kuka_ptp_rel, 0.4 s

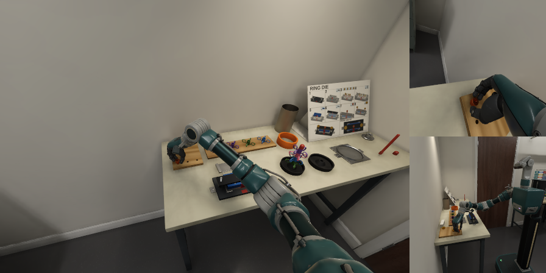R joints 54 20 -45 81 54 -73 -7, 636 8 40, 0 1 -100, 67 74 0, 21, tips 15 29 124, 24 65 125, 6 64 125, -10 40 66, -21 39 60. Torso joints 618. Base. Head -11 38. Camera 139 -19 552, 77 -15 -62, -19 -98 0

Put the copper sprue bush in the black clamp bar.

PTP_REL {A1 -0.14, A2 0.06, A3 0.01, A4 -0.11, A5 0.00, A6 0.19, A7 -0.18}
GRIP(12.2)
SET_thumb({thumb_x 0.1, thumb_y 2.3, thumb_z -0.1})
SET_index({index_x 0.0, index_y -3.8, index_z 0.0})
SET_middle({middle_x 0.0, middle_y -4.2, middle_z -0.2})
SET_ring({ring_x 0.0, ring_y 0.0, ring_z 1.2})
